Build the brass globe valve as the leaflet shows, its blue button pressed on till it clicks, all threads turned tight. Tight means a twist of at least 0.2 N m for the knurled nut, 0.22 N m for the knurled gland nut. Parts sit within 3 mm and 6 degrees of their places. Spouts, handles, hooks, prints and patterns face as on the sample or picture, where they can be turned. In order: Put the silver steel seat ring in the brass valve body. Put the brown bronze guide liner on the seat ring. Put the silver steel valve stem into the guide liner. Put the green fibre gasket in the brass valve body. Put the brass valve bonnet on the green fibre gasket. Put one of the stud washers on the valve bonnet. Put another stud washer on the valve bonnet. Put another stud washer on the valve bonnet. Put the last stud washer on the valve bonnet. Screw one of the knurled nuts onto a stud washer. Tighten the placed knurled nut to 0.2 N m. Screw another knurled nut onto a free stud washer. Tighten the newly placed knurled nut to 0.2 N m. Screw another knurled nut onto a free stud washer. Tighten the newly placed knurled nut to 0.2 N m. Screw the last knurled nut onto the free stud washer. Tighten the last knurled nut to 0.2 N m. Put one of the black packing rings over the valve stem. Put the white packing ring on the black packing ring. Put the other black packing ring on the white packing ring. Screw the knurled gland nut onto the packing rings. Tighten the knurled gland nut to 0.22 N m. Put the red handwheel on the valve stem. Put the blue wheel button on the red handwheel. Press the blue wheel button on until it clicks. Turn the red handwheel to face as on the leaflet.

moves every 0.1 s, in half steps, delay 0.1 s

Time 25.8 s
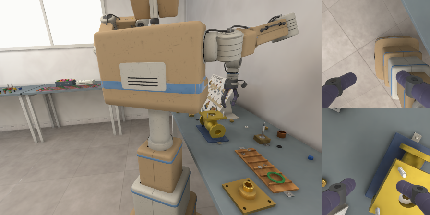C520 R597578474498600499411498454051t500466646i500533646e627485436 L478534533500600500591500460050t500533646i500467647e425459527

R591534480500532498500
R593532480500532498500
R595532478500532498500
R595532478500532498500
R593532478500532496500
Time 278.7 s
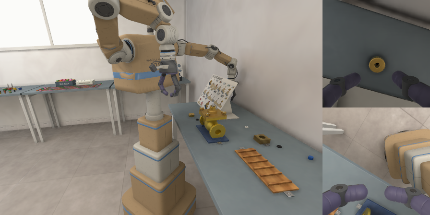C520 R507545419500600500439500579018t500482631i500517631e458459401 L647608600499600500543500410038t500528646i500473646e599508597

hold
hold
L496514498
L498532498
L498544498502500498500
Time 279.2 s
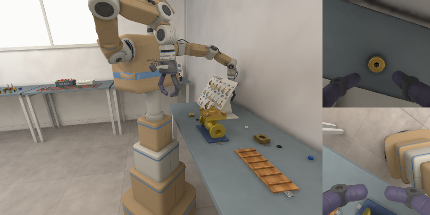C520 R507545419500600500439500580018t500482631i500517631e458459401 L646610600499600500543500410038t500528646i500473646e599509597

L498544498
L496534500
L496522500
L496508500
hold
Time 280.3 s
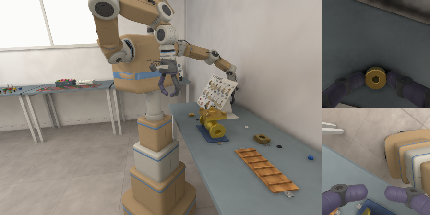C520 R507545419500600500439500580018t500482631i500517631e458459401 L646620599500600500543500410024t500520646i500479647e599518591

Lt500484493i500525489
Lt500475488i500537480
Li500535481
Lt500475488i500535481
hold
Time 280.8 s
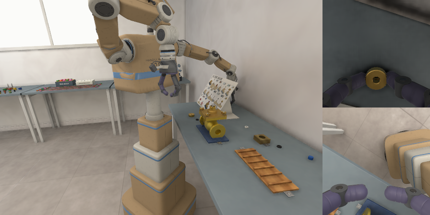C520 R507545419500600500439500579018t500482631i500517631e458459401 L646620600500600501543501410020t500518645i500482645e599518591

hold
L496476500500500498500
L496454500500500496500
L494426501504500486500
L492404497507500477500
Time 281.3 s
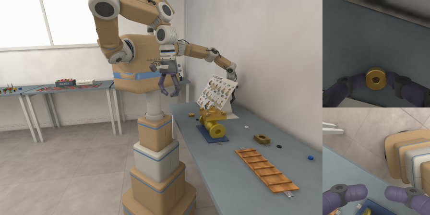C520 R507545419500600500439500579018t500482631i500517631e458459401 L647614600503600501543500410019t500518645i500482645e599514595

L492394485507500471500
L491396469505500472500
L494418443502496484500
L499444417498494496500
L501466398496492502500
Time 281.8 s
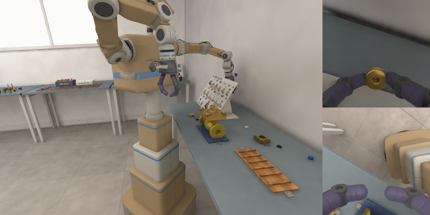C520 R507545419500600500439500580018t500482631i500517631e458459401 L646592593523597505544495410019t500518645i500482645e589500615

L500478389494490503500
L498484391492490503500
L496484389491492505500
L496484389491492505500
L498484391494490503500
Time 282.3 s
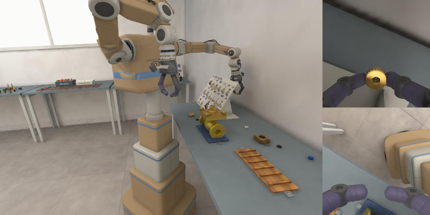C520 R507545419500600500439500579018t500482631i500517631e458459401 L647586562520598501552490415019t500518645i500482645e598499600

L498482391494490501500
L498482391492490501500
L498482391492492503500
L498484389492492503500
L498482389492490501500
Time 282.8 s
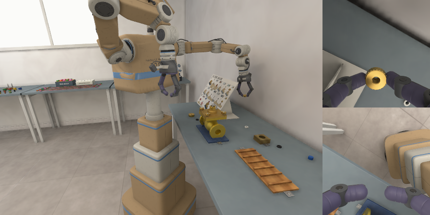C520 R507545419500600500439500580018t500482631i500517631e458459401 L647582533517598496559487421019t500518645i500482645e604498579

L498482393494490501500
L492482392494490501500
L482480391492490501500
L465476399492492501500e478484413
Re502502498 L448474408492492501500e478478429
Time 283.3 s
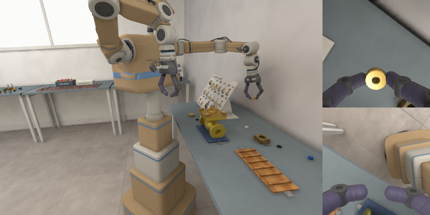C520 R507545419500600500439500580018t500482631i500517631e458459401 L646579506516598492566484427019t500518645i500482645e603497553

L428470424492490501500e482474460
Re500510504 L411472448494490503500e493474487
L399466469492490503500e499464508
L395468486492492503500e502464518
L393478504494492503500e500466518
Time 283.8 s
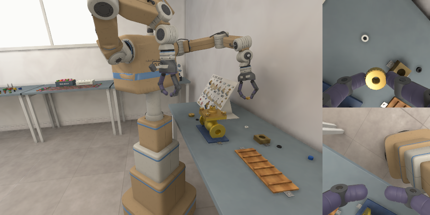C520 R507545419500600500439500579018t500482631i500517631e457459401 L624571487515598486573480435019t500518645i500482645e601489546

L392476510494490503500e498468516
L390474514493490505500e495466509
L392476516493490505500e494472503
L396484514493492505500e494484495
L406494514495490506500e494492485
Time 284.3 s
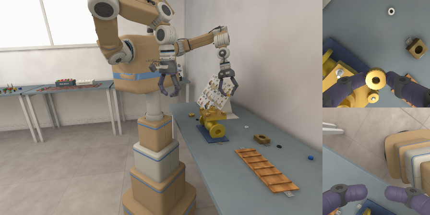C520 R507545419500600500439500580018t500482631i500517631e458459401 L596565489515597482579477443019t500518645i500482645e600480550

L435504509501484506500e489492473
L461512504505476509500e487492468
L484516502509468513500e489500471
L490516501511466513500
L494520501513464513500
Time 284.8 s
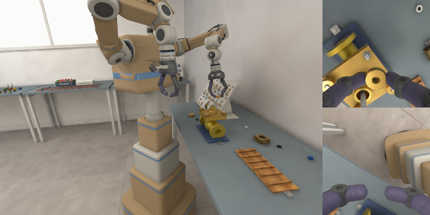C520 R507545419500600500439500580018t500482631i500517631e458459401 L583568491510599487590485460019t500518645i500482645e597478544

L494520501511464513500
L496518504511468511500e494512479
L498516502509472509500e490502479
L500510502505478507500e492498485
L500506502503486506500
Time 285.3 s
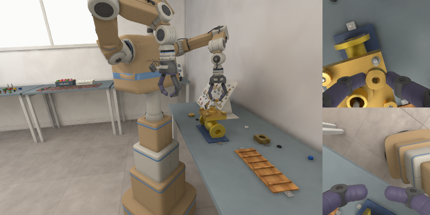C520 R507545419500600500439500580018t500482631i500517631e458459401 L582574491502600499599498488019t500518645i500482645e596481538

hold
L498500502500498500500
hold
L498496504500500500500
hold
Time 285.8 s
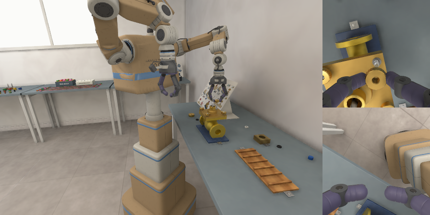C520 R507545419500600500439500580018t500482631i500517631e458459401 L582575491500600500600500492019t500518645i500482645e595481537

hold
L500498502
hold
L500504502
L500516504
L500524504502500502500
L502524504
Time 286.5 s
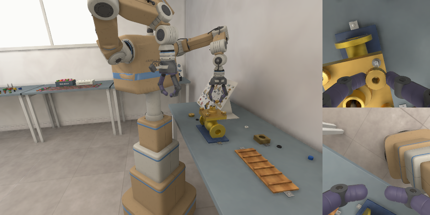C520 R507545419500600500439500580018t500482631i500517631e458459401 L583576491500600500600500492019t500518645i500482645e596482537

L502514504
L500504504
hold
hold
hold
hold
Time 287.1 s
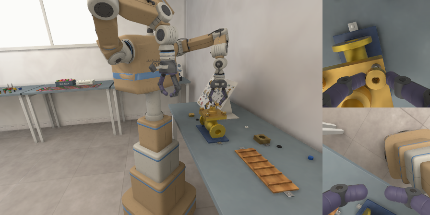C520 R507545419500600500439500579018t500482631i500517631e458459401 L583580491499600501600501492019t500518645i500482645e596485536

L502498504
hold
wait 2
L496500502
L494504501
L496510502
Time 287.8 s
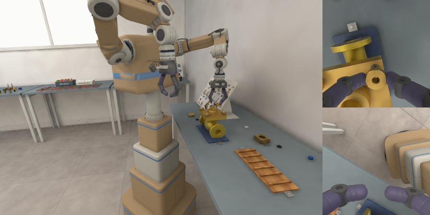C520 R507545419500600500439500580018t500482631i500517631e458459401 L583581491499600501600501492019t500518645i500482645e596485537

L498514504
L498514504
L498510502
L500504502
hold
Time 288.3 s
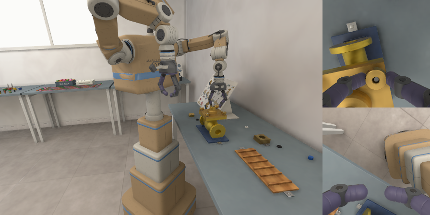C520 R507545419500600500439500580018t500482631i500517631e458459401 L583584491499600501600501492019t500518645i500482645e596488536

hold
hold
L498500504498516500500t500479490i500531485
L498500504498536500500t500481492i500527488
L498500504498566500500t500483493i500525489
L498500502498594500500t500484494i500523491
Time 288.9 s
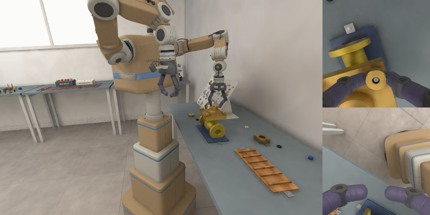C520 R507545419500600500439500580018t500482631i500517631e458459401 L583584491499600500598501480019t500518645i500482645e596487536

L498500504500608500500t500485494i500522491e489478489
L498500504500612500500i500521492
L498500504500610500500t500486495i500520492
L498500504498610500500i500519493
L498500504498610500500t500487495
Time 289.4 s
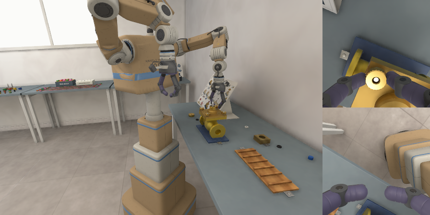C520 R507545419500600500439500580018t500482631i500517631e458459401 L583584491499600500552501415020t500518645i500482646e594483534

L498500504500612500500i500518493e495494493
L498500504500610500500
L498500504500610500500e502504500
L498500504500612500500
L498500504500610500500e500504498
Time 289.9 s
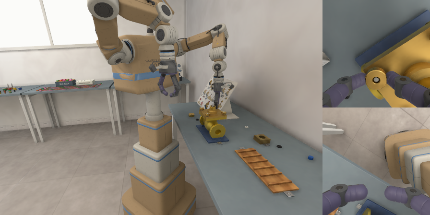C520 R507545419500600500439500580018t500482631i500517631e458459401 L583584491500600500448500415020t500519645i500482646e593480533

L498500504500612500500
L500500504500610502500
L500500504500610502500
L500500504500602500500
L498500504500564500500
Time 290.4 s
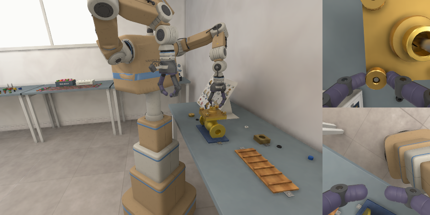C520 R507545419500600500439500580018t500482631i500517631e458459401 L583584491500600500400500498020t500519645i500482646e592478533

L500500504500526500500
hold
hold
L500494504t500490497i500513496
L500486504500496500500t500497499i500505499
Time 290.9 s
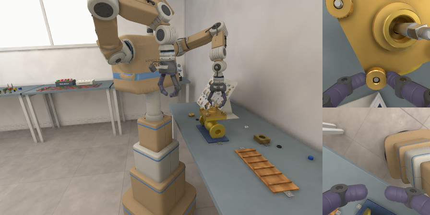C520 R507545419500600500439500580018t500482631i500517631e458459401 L583584491500600500404500527020t500519645i500482646e591477532

L500478504500484500500t500501500i500499500
L498474504500464500500t500503500i500497500
L498482504500432500500t500503500
L500492502500402500500t500504500i500496500
L500498502500388500500i500497500
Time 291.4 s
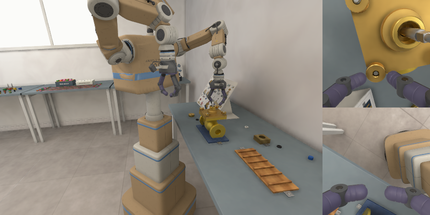C520 R507545419500600500439500579018t500482631i500517631e458459401 L582581491500600500400500500026t500522646i500479646e591476534

L500498502500386500500t500502500
L498498502500388500500i500498500
L498498504500386498500
L498498504500386498500
L498498502500386500500
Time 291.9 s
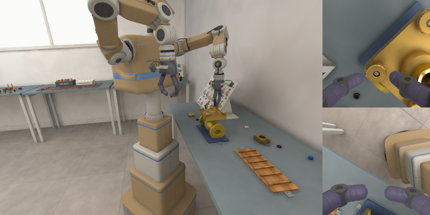C520 R507545419500600500439500580018t500482631i500517631e458459401 L583581491500600500449500414032t500525646i500476646e595481536

L498498502500384500500
L500498502500386500500e504516500
L500498502500386500500
L500498502500384500500
L498498504502388500500e502510500
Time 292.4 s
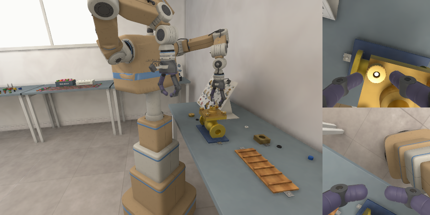C520 R507545419500600500439500580018t500482631i500517631e458459401 L583581491500600500550500413032t500525646i500476646e597486538

L498496504502388500500e497500494
L498496502500388500500
L498498502500386500500e498498498
L498500504500386500500
L498496502500384500500e498498498
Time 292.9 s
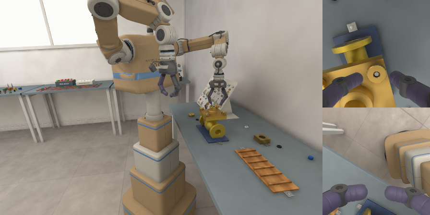C520 R507545419500600500439500580018t500482631i500517631e458459401 L583581491499600500600501498032t500525646i500476646e597488538

L500496502500388500500e496494496
L500498502500388500500
L498498502500386500500e500504498
L498498504500388500500e498500496
L500498504500386500500
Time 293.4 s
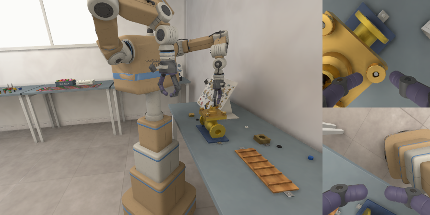C520 R507545419500600500439500580018t500482631i500517631e458459401 L583581491500600500552500586032t500525646i500476646e597488538

L500498502500386500500e498500498
L500498502500384500500
L498498502500390500500e500508498
L498510504500416500500
L500520504500446500500t500496500i500504500
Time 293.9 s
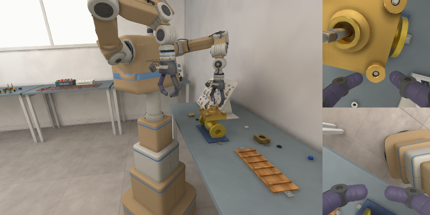C520 R507545419500600500439500579018t500482631i500517631e458459401 L583581491500600500461500592032t500525646i500476646e597489538

L498518502500474500500
L498508502500494500500t500496500i500504500
L498500502500516500500t500497500i500504500
L500498504500536500500t500494498i500510497
L500498504498566500500t500485494i500522491
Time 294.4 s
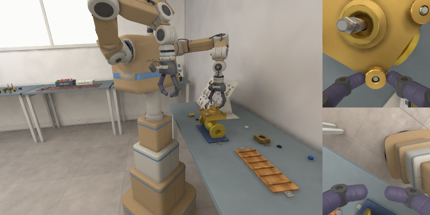C520 R507545419500600500439500580018t500482631i500517631e458459401 L583584491500600500436499577024t500520646i500479646e597492537

L498498502498594500500t500479491i500530485e495484493
L498496502500606500500t500482492i500528487
L498496502500608500500t500483493i500527488
L498496502500610500500t500484493i500525489e493480493
L498496504500608500500t500485494i500524490
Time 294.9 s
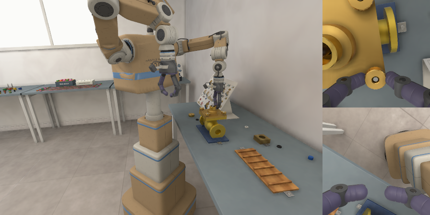C520 R507545419500600500439500580018t500482631i500517631e458459401 L583584491500600500511500599020t500518645i500481646e596488536

L498496504500610500500i500523490
L498498504500610500500i500523491e491480491
L498496504500610500500t500486495
L498496504500608500500i500522491
L498498504500610500500
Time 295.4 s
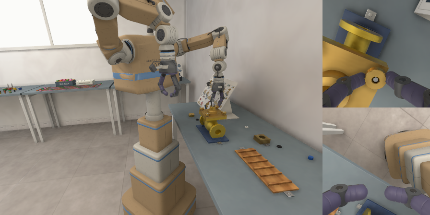C520 R507545419500600500439500580018t500482631i500517631e458459401 L583585491500600500584500554020t500518645i500481646e594483535

L498498504500608500500t500486495i500520492
L497496506500610500500t500487495i500519493e496496496
L499498506500610500500t500488495i500518493
L500498504500610500500i500517494e500506498
L500498504500608500500t500489496i500516494
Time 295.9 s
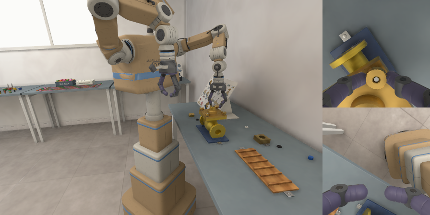C520 R507545419500600500439500580018t500482631i500517631e458459401 L583584491500600500586500449020t500519646i500482646e593480533

L499498506500608500500e502506500
L499498506500610500500
L500498504500610500500i500515494e502506500
L500498504500610500500
L500498504500608500500e500506498
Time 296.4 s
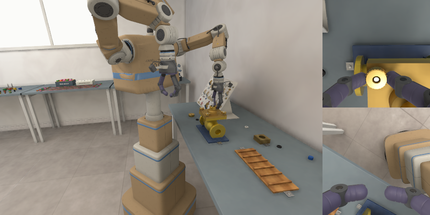C520 R507545419500600500439500580018t500482631i500517631e458459401 L582584491500600500514500401021t500519646i500482646e593481534

L500498504500608500500
L500498504500610502500t500490496i500514495e500500500
L500498504500610500500
L500498504500610500500t500489496e502504500
L500496504500610500500
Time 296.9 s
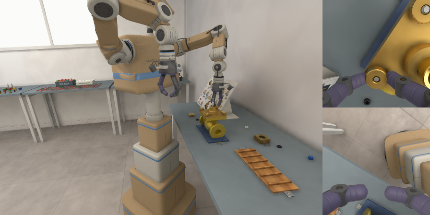C520 R507545419500600500439500580018t500482631i500517631e458459401 L583585491500600500419500442021t500519646i500482646e593480533

L500498502500608502500
L500498502498600500500
L498498504498564500500
L498498504500526500500
hold
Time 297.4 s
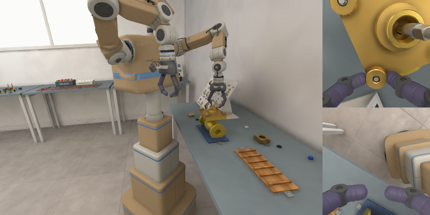C520 R507545419500600500439500580018t500482631i500517631e458459401 L583585491500600500403500525021t500519645i500481646e592478533

hold
L500492502t500492497i500512496
L500488502500496500500t500497499i500504499
L500480502500482500500t500501500i500499500
L500474502498464500500t500503500i500497500
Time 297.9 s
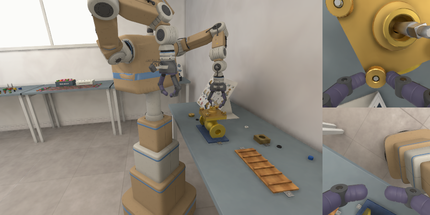C520 R507545419500600500439500580018t500482631i500517631e458459401 L583584491500600501404500527021t500519646i500481646e591478532

L498480504498432500500t500504500i500496500
L498492504500404500500i500496500
L500498502502390500500t500503500
L500498502500388500500
L498498502500388500500i500499500
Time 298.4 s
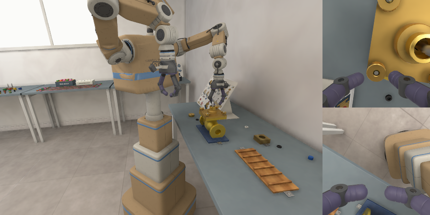C520 R507545419500600500439500580018t500482631i500517631e458459401 L583581491500600500409500460030t500524646i500477646e593479535

L498498504500386500500
L500498502502384500500
L498498502502386500500
L498498502500388498500
L500498504500386498500
